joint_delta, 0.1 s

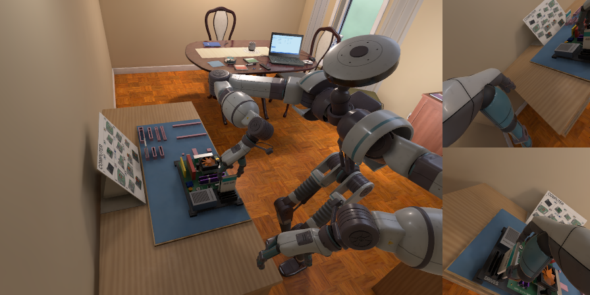R joints 112 39 -90 136 47 -96 96, 562 -22 169, 1 -1 -100, 100 -2 1, 41, tips 22 17 153, 22 100 155, 9 56 78. L joints 56 100 -29 129 85 -49 18, 558 415 236, -1 1 -100, -94 34 1, 119, tips 22 14 152, 30 -130 154, 6 -130 154. Torso joints 428. Base. Camera 918 674 949, -31 -72 -63, -94 33 9

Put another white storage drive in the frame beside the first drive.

R498501499501497501501485t503537492i504464493m500500500 L500501500500500500500500 B500500500
